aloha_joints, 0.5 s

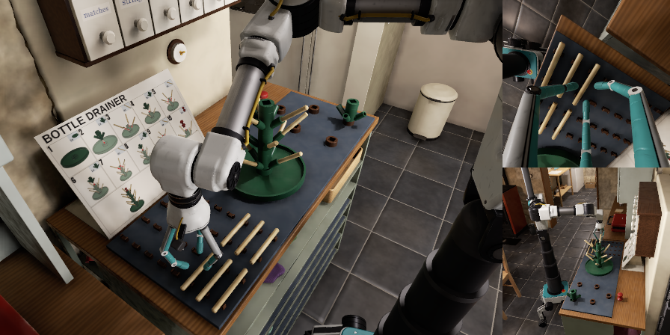R joints 90 5 -120 88 91 -61 103, 550 84 62, 0 0 -100, 93 -36 0, 38, tips 0 -25 199, 22 13 199, -23 13 199. Torso joints 535. Camera 333 480 723, 17 -73 -66, -97 -23 0
[1.573, 0.087, -2.089, 1.529, 1.591, -1.057, 1.805, 0.22, 0.000, -0.025, 0.199, 0.022, 0.013, 0.199, -0.023, 0.013, 0.199, 0.535]

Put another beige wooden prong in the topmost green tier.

[1.518, 0.075, -2.101, 1.481, 1.563, -1.030, 1.798, 0.22, 0.000, -0.025, 0.199, 0.022, 0.014, 0.199, -0.022, 0.013, 0.199, 0.535]
